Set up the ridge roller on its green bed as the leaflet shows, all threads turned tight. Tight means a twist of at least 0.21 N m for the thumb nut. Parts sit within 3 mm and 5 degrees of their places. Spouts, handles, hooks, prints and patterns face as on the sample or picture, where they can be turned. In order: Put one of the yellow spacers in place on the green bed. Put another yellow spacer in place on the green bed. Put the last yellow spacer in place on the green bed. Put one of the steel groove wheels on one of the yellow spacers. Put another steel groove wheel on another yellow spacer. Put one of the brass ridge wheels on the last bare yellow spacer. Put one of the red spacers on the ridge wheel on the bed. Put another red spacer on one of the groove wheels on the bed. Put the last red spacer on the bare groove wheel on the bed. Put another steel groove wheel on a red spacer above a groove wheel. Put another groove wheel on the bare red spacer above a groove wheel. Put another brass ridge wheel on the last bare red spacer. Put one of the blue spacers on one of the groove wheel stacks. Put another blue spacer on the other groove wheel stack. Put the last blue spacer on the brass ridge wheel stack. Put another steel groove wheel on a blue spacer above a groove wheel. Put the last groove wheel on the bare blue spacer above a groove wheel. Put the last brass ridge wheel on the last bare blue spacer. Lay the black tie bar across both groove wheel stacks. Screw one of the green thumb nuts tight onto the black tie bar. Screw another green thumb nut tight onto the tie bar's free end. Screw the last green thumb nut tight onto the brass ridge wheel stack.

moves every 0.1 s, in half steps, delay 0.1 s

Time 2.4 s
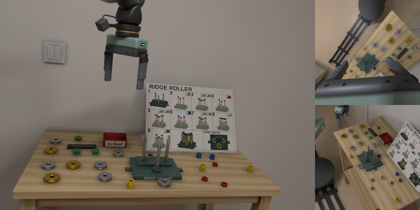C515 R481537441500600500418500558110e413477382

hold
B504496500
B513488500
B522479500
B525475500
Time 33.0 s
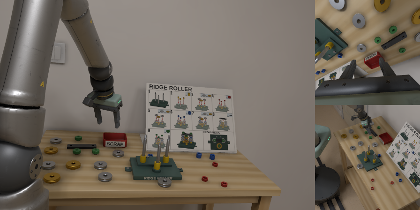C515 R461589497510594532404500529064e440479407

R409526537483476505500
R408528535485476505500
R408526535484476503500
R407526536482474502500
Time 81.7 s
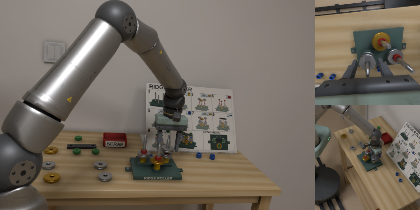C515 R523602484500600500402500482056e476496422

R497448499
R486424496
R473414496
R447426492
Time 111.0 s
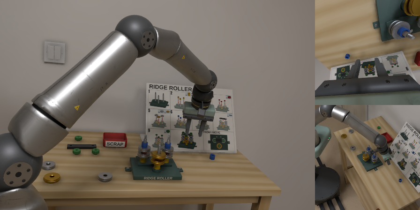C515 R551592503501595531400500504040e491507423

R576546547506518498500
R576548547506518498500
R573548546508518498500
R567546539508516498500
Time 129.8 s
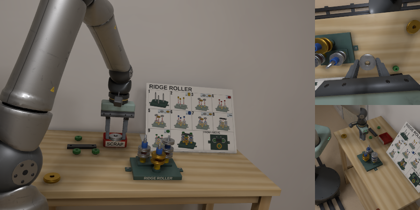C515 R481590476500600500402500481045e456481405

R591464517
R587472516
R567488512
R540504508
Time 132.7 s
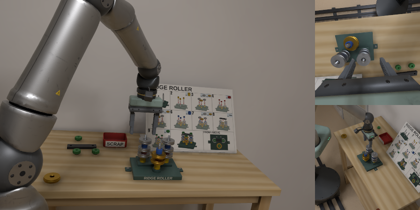C515 R492585475501600496402500481068e460482407

R410516453489500499500
R408526454487500498500
R406528454487500498500
R408528456487500500500
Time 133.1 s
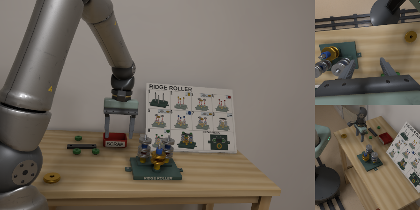C515 R474590466503599488402500481068e452479402

R408526454487500500500
R408526454489500497500
R408526454489500497500
R406528456487500500500
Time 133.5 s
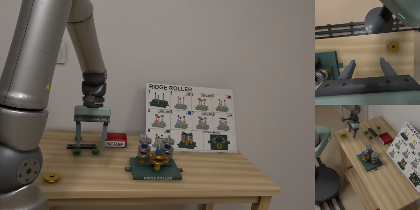C515 R453596455505598479402501481068e446478401

R408528456487500500500
R413534456489500499500
R423542462489500499500
R453546479
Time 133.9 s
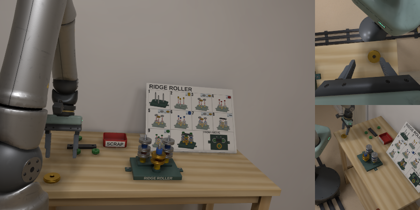C515 R434604446506595471402500481068e442479406

R485542492
R499524498
R501508502
hold
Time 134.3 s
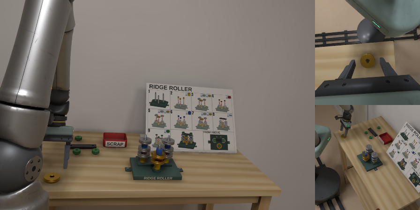C515 R432610445506595470402500481068e443481411

hold
R501514502
R501528502
R500534500
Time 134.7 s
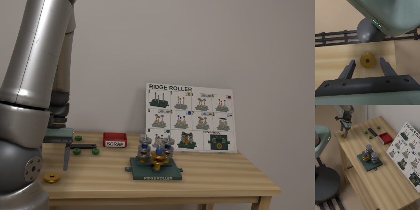C515 R432613445506595470402500481068e444482414

R499532498
R500524500
R501516502
hold
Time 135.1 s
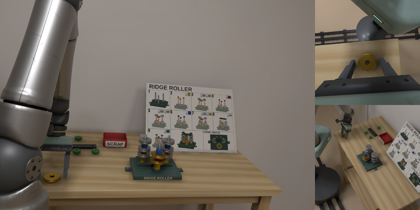C515 R432619445506595470402500481068e444485419

R500502500
R500500500500500500470
hold
hold
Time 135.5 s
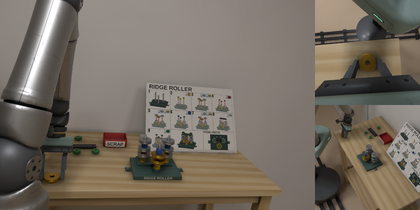C515 R432619445506595470402500481048e444485420

hold
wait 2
R513480502
R532460507
R559452515
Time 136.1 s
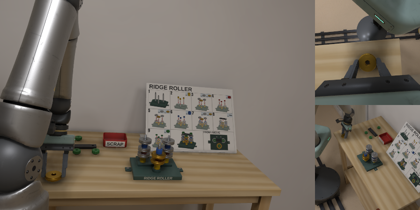C515 R437613446505595470402500481049e445483415

R581454524
R593458529
R597462528
R597462528
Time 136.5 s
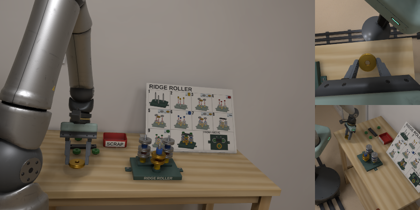C515 R455605452505595470402499481049e450481410

R597462528
R597464528
R597466528
R597464528
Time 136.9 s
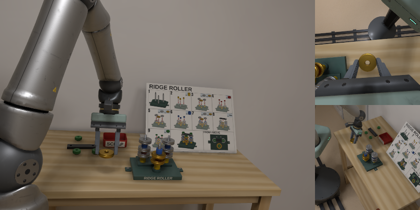C515 R477597458505595470402499481049e456482409

R596464526
R596464526
R597464528e542518512
R595468528
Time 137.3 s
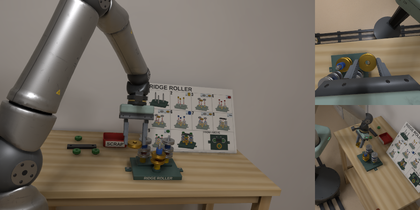C515 R498589465505595470402499481049e464486412

R592474525
R567490521
R542504512
R518506505
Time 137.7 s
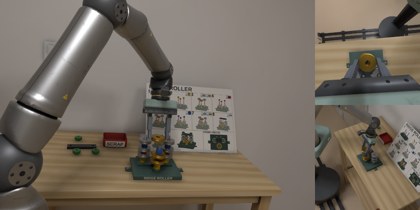C515 R514586469505595470402499481049e471490416

hold
hold
hold
R500508500
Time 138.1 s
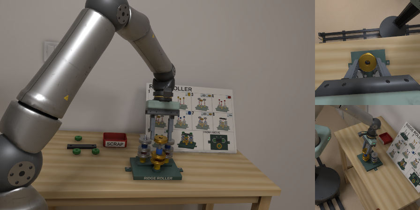C515 R514587469506595470402500481049e472491416

R498516501
R498520501
R500518500
R500518500
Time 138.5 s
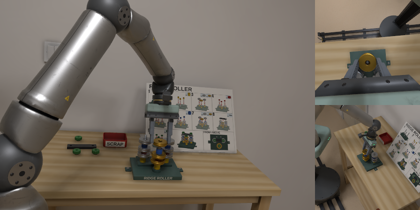C515 R514591469506595470402500481049e473492417

R500518500
R500512500
R500504500500500500511
R500500500
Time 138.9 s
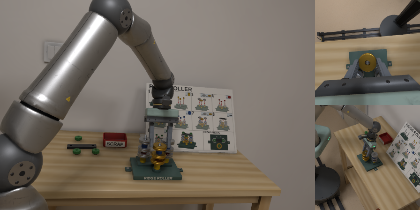C515 R514593469506595470402500481059e473492418

hold
hold
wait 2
R498476501
R493452504500496500500
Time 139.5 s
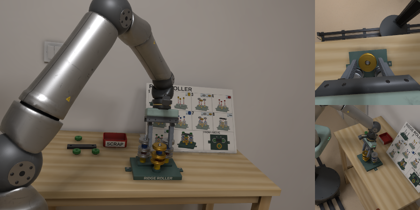C515 R514591469506595470402500481060e473492418

R476444512502486499500
R459450523504474501487
R448470527505468503500
R446494530505466503500
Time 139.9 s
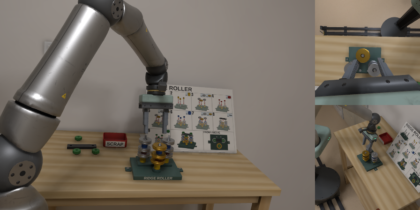C515 R506581474510596474407500465047e467487414

R445510530505466503500
R445514530508466504500
R445520530508466504500
R446522530506466505500
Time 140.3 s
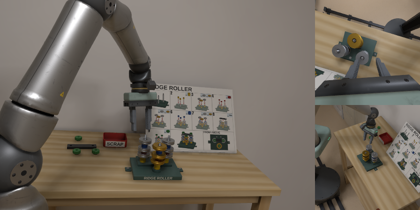C515 R492585481514598483421500438047e463486414

R445522530504466505500
R444522528504466505500
R445524530506466505500
R445524530506466505500
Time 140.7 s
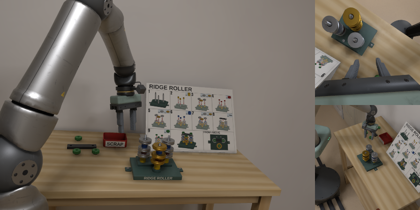C515 R481589487514598489438500422047e461487416

R446522530504466505500
R445520530504466507500
R445522530504466507500
R446524530502466506500
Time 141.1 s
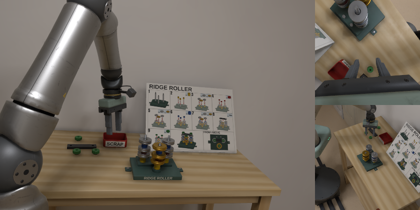C515 R469594493512599495461500408047e461488420

R445522530502466506500
R445522530502466508500
R445522530502466508500
R446524530502466506500
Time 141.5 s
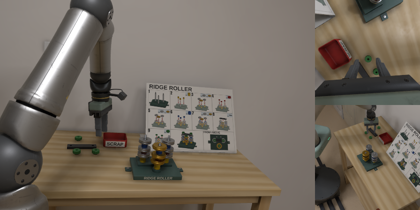C515 R456600500507600499487500401047e461492425

R445524530500466506500
R445524530501466508500
R446526530501466508500
R450528527500470506500
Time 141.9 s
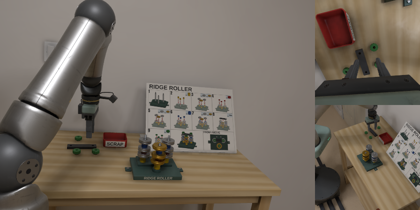C515 R444605507502600500514500401047e462498433

R465530522499478504500
R478526511501486502500
R491516505
hold
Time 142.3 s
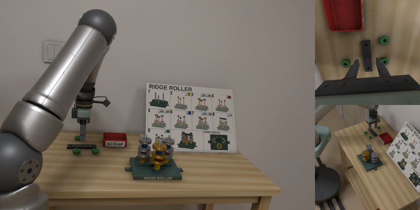C515 R438611510500600500525500403047e462502438

hold
hold
R500514500
R500528500
R500534500
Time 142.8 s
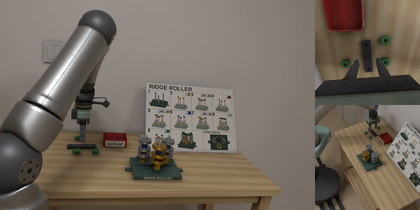C515 R438613510500600500525500403047e462503439

R502532499
R500524500
R500516500
hold
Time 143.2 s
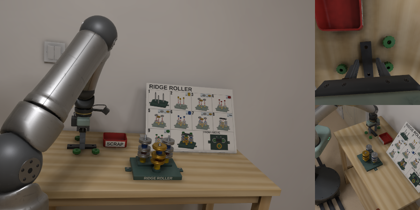C515 R438619510500600500525500403047e462506442

hold
R500500500500500500469
hold
hold
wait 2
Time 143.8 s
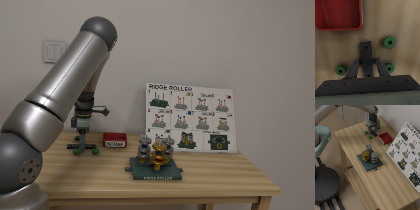C515 R438620510500600500525500403033e462506442

hold
hold
hold
R504474499
R511450496
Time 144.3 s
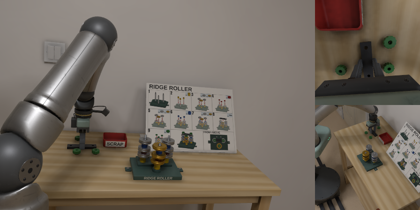C515 R438619510500600500525500403027e462505441

R536434487
R558434477
R576442469499502503500
R586454466
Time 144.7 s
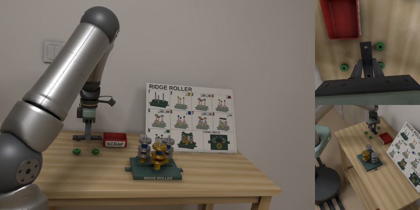C515 R448605506500600501525500403027e467497430

R590462465500502500500e534478447
R589464463499502498500
R592466465499502498500
R592468466500504500500
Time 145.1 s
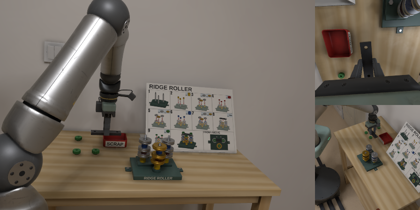C515 R468596498500600500523500403027e473492418

R592468465
R592468465500502500500
R592468465
R592470465498502501500
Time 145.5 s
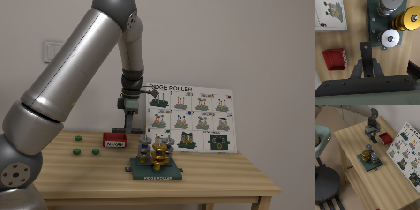C515 R492588490500600500521501402027e478490409

R590472465500504500500
R586478466
R564492476
R538506486
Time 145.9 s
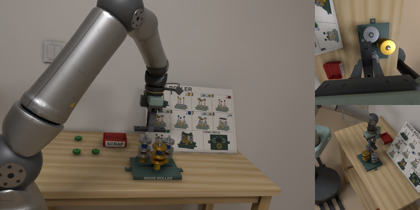C515 R509584483499600501519501402027e482490404

R517508495
hold
hold
hold
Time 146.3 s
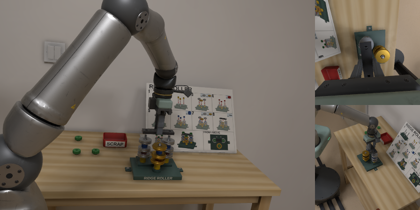C515 R512585482500600500519500402027e483491404

R500506500
R500514500499502498500
R500518500
R498516501500500500500
